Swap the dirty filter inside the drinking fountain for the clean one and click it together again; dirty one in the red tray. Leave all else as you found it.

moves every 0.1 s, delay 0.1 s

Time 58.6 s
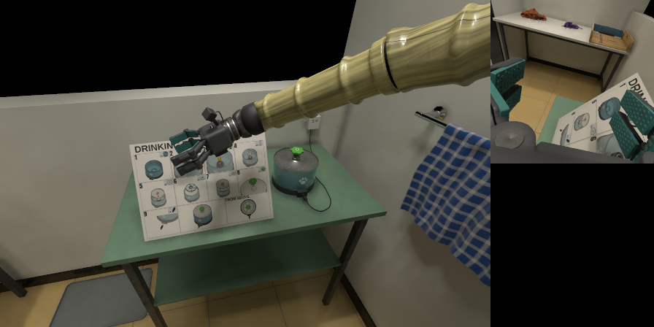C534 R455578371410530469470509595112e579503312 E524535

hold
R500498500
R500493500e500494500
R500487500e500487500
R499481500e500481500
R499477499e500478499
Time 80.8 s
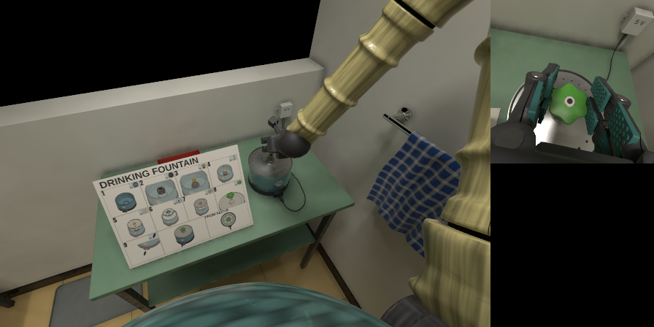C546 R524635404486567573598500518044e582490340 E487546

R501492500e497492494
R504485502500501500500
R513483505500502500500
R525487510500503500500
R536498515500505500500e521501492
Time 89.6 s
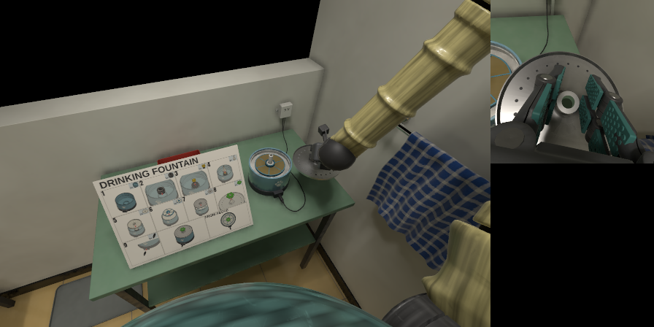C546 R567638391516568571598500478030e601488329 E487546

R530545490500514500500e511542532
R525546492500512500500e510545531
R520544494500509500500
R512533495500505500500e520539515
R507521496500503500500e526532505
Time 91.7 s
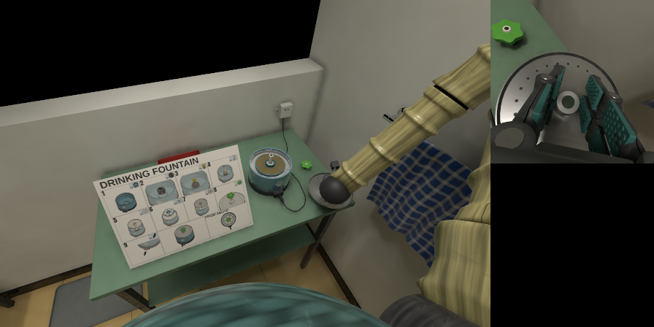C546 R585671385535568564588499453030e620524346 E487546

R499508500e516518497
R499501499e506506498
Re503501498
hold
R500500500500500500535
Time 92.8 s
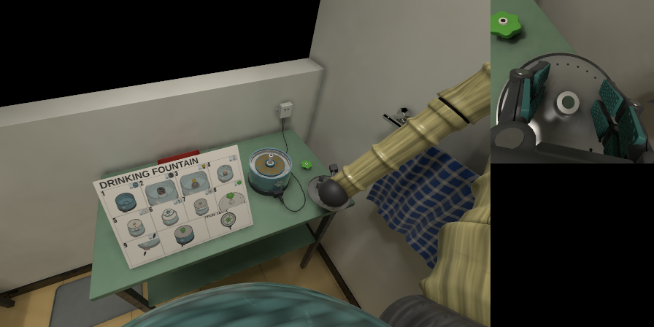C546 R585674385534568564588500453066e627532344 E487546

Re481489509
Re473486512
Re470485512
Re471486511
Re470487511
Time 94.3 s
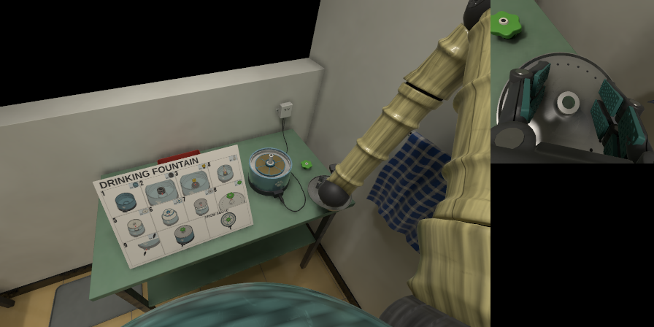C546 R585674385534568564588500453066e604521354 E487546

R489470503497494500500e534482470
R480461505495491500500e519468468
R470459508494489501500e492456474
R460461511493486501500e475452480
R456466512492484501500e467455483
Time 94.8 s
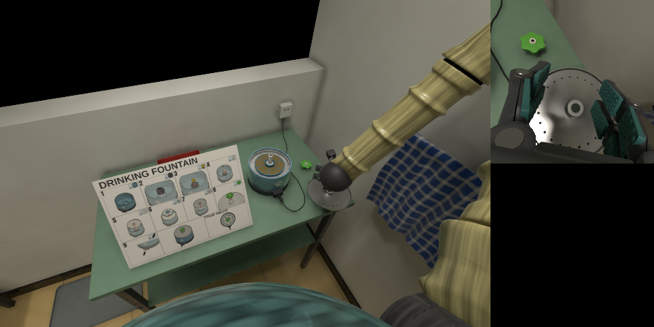C546 R576658388526573563593498465066e611507340 E487546

R455471512491484502500e461459485
R453475513491483502500e456462487
R450477513491483502500
R448480513491484501500
R447483514492485501500
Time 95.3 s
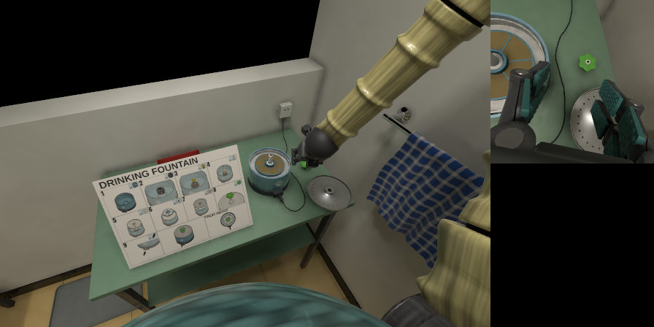C546 R552642394505583556600497495066e590485333 E487546

R449489514493487502500
R454495513494490502500
R464499510496493501500
R476502506498496500500
R489501503
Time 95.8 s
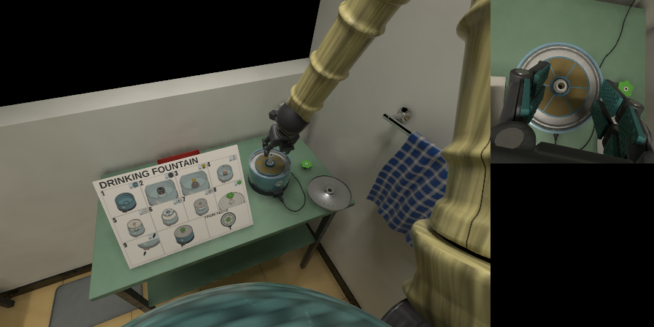C546 R527637401493589545599499516066e560477332 E487546

hold
R501500500
hold
R499501501e498501501
R499507502e501505507
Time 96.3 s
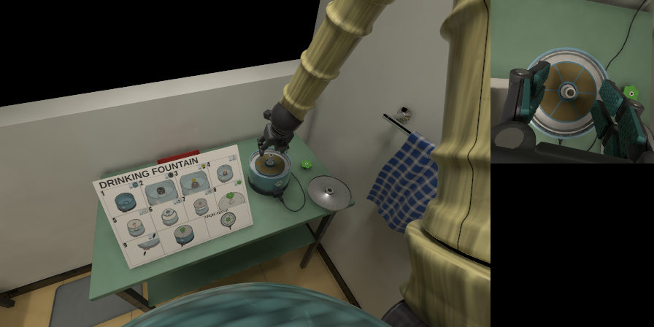C546 R524638402493589545598499518066e556478332 E487546

R500514504e507512514
R501524507e514521522
R501530509e516527527
R500527506e515525524
R500519503e513518516
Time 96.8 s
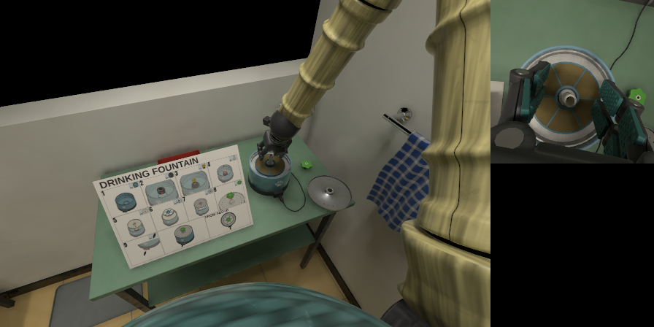C546 R524647405493589545598499518066e560486341 E487546

R500509499e508510508
Re504503502
hold
R499500500500500500460
R499500500500500500460
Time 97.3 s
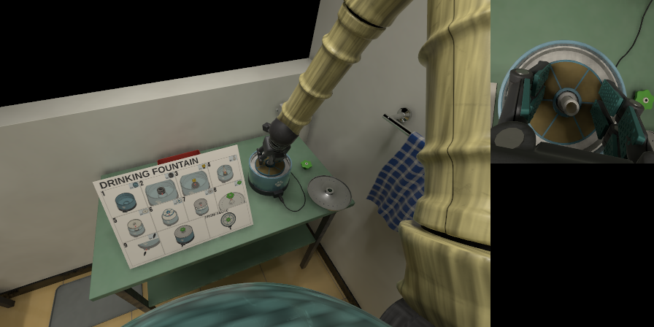C546 R524653405493589545598499518066e563491346 E487546

R500500500500500500460
R500500500500500500462
hold
hold
hold
Re514504501
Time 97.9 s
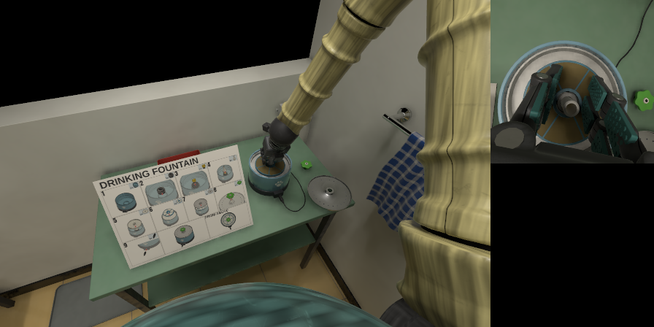C546 R524653406493589545598499518037e563491346 E487546

Re523507503
Re525508503
Re526509503
Re527510503
R499499500e528511503
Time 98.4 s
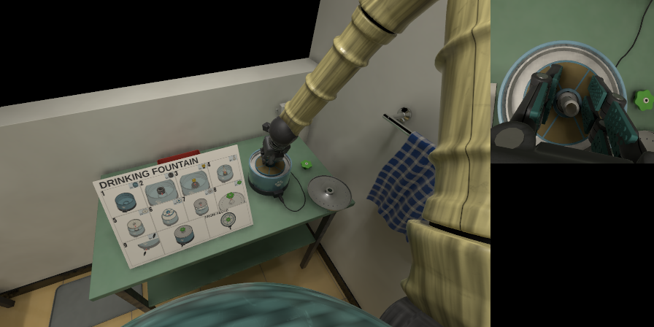C546 R524653406493589545598499517037e573495347 E487546

Re529513502
Re529514502
R500496499
R499491499
R499483499
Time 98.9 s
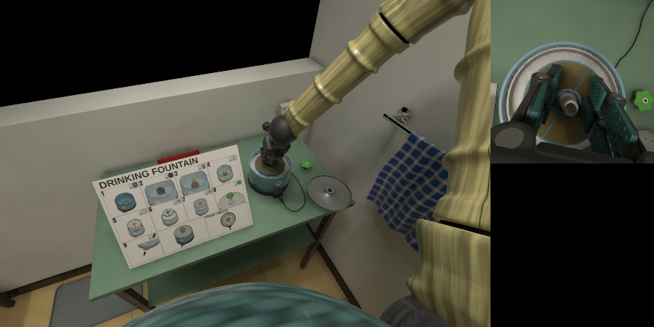C546 R524651405493589545598499518037e586500347 E487546

R499474500
R500468500
R499467500
R492472504500499500500
R482477509500498500500
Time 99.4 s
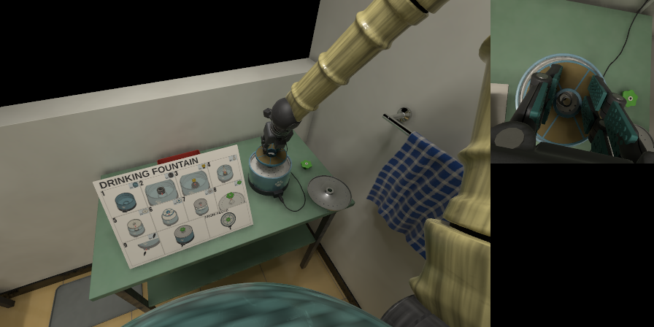C546 R524637406492589545598500518037e582488338 E487546

R469487514500497500500
R457496517500495500500
R451504517500494500500
R448508515500493500500e468515519
R447511512500492500500e477520521
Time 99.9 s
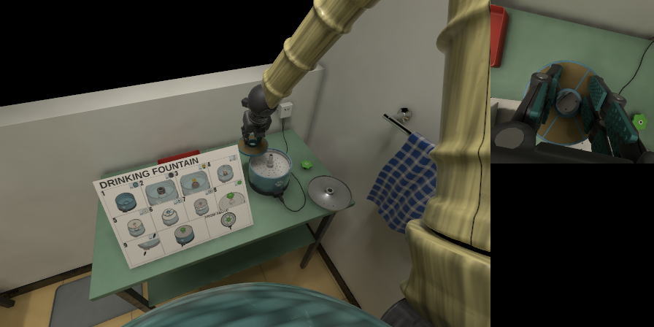C546 R503633413489589544597499526037e562483338 E487546

R448513509500492501500
R448514506501492501500
R447515504501491501500
R447516502500491500500
R449518500500491500500
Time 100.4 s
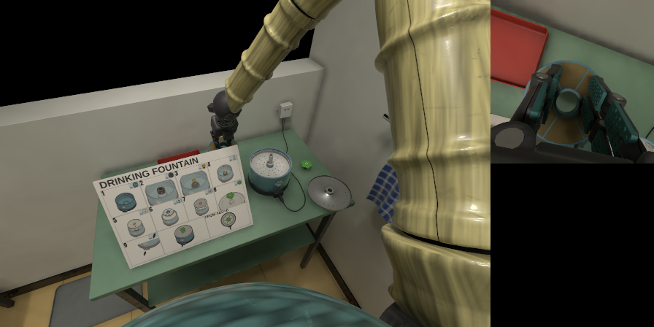C546 R477640417483589542592499539037e546494348 E487546

R449519498500491501500e466521512
R449520497501492501500e466522510
R449521496501492500500e467525510
R451523496500493500500e468527510
R454524497500494501500e468527509
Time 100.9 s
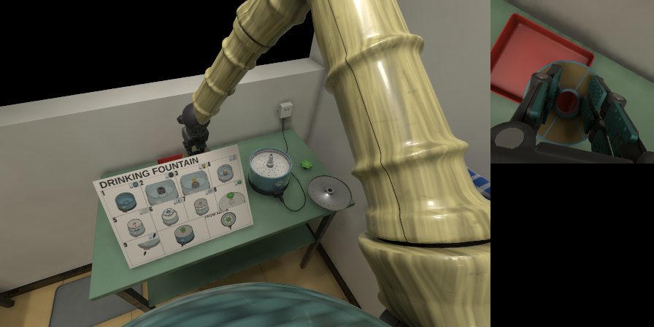C546 R447652416477589538584499554037e528507355 E487546

R457524497500495501500e470527507
R467520499501496501500e476523505
R478514500e484517504
R490507501e492509502
R497502501500500500500e497503501
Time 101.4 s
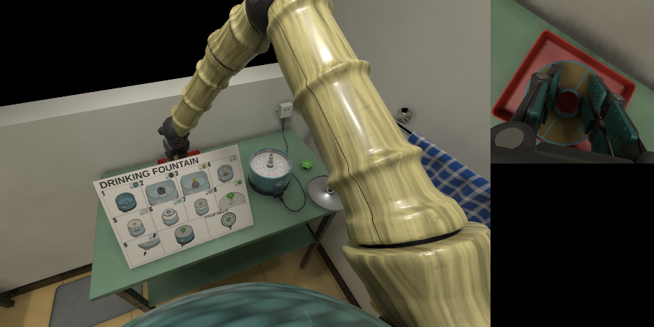C546 R429663415473589537580500559037e515520359 E487546

R500500500
hold
hold
hold
R503504503
R505510506
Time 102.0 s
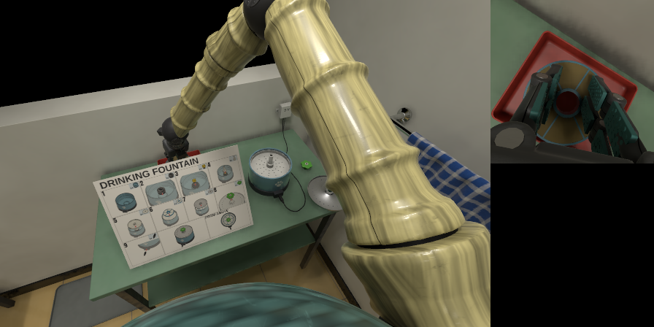C546 R428663416473589537580500559037e513521359 E487546

R504519505
R502523502
R500521499
R500514499
R500507500
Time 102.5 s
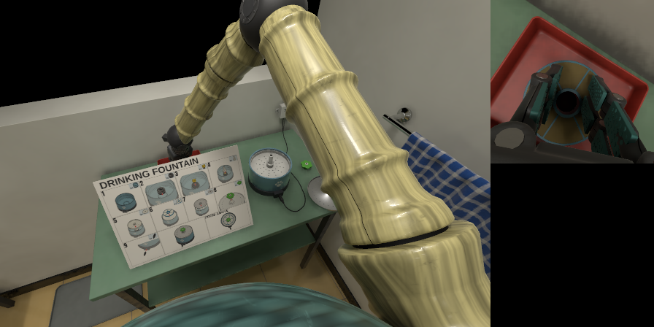C546 R430673417473589536580500560037e511527361 E487546

hold
hold
R500501500500500500529
hold
hold
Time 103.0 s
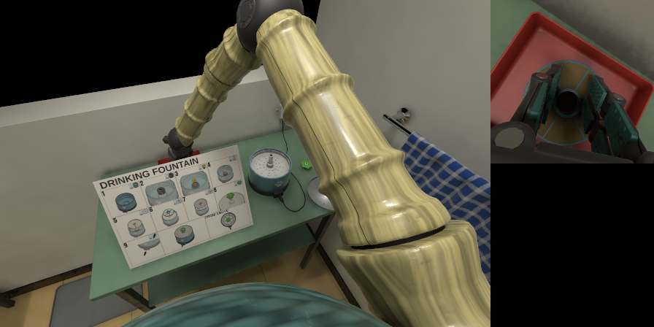C546 R430675417473589537580499559038e510529361 E487546

hold
hold
hold
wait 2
R500493500
R498485499500499500500
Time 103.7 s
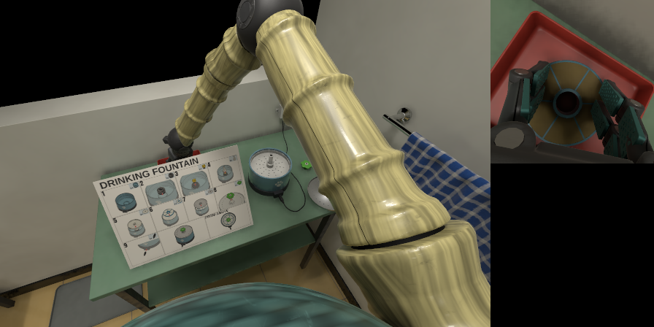C546 R430675417473589537580499559066e510529361 E487546

R492476496500497500500
R484473492499494499500
R473481488498490499500
R468493486498488499500
R473499488499490499500
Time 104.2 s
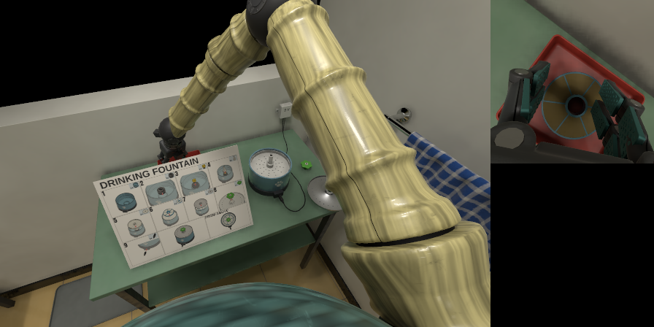C546 R423664414471590533575500567066e515525362 E487546

R482499492499493499500
R491499495
hold
hold
B500500501
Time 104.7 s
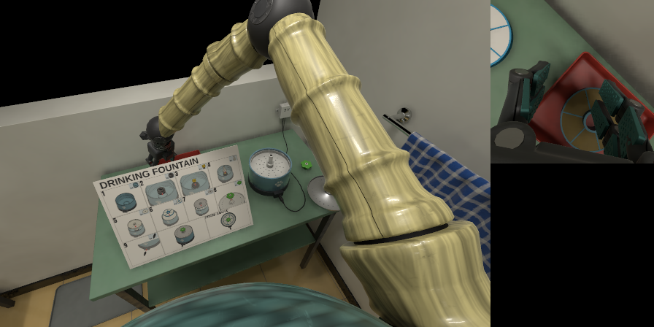C546 R414664410469591528567499574066e515530364 E487546

B500500511
B500500528
R497500499500499500500 B500500544
B500500554
R498500499 B500500555
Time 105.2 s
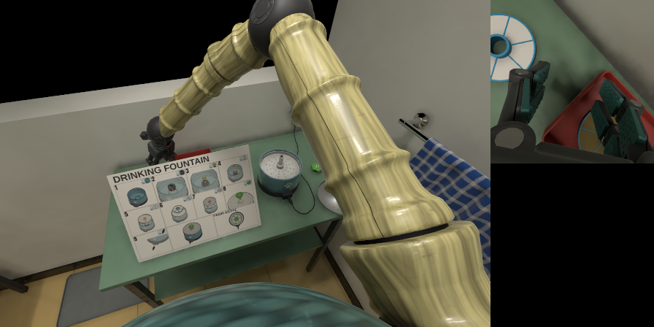C546 R414664410469591528567500574066e512531364 E487546

B500500547
B500500532
R502500500
R503500501
hold
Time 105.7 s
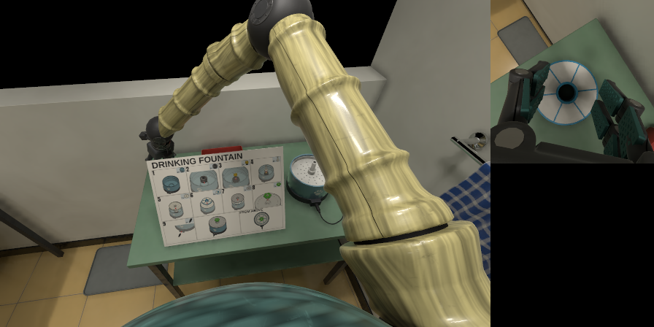C546 R414664410469591528566499575066e516531364 E487546

hold
hold
R498505501
R497511502
R495520502
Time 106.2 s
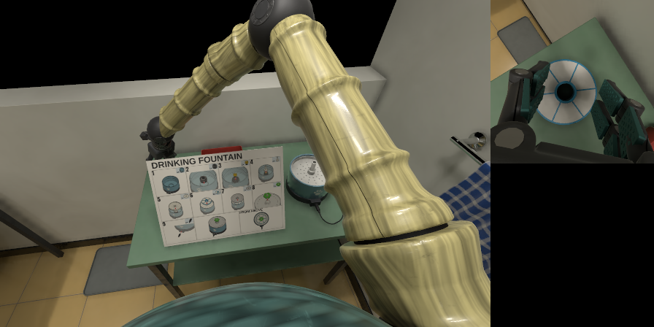C546 R414665411469591528566500575066e516531364 E487546

R493524502
R494521501
R498515501
R500507500
hold
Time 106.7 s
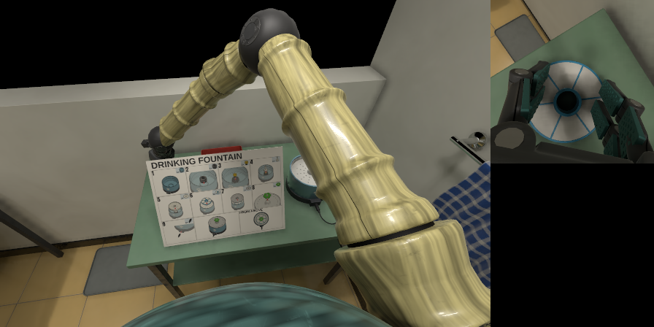C546 R412675412469591528566500575066e511540366 E487546

hold
R499500499500500500460
R500500500500500500460
R500500500500500500460
R500499500500500500460
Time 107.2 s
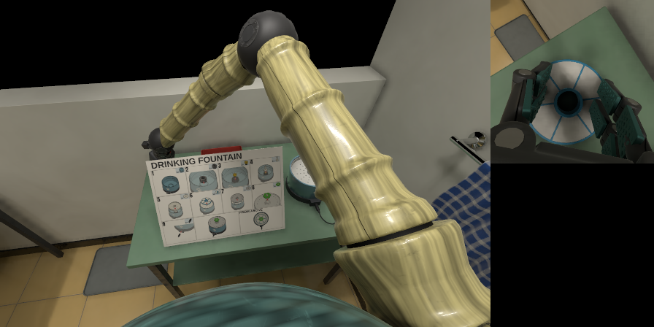C546 R412676411469591528566500575052e511540366 E487546

R500500499500500500490
R500500500500500500490
R500500500500500500490
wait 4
R503493501
R508485503500501500500
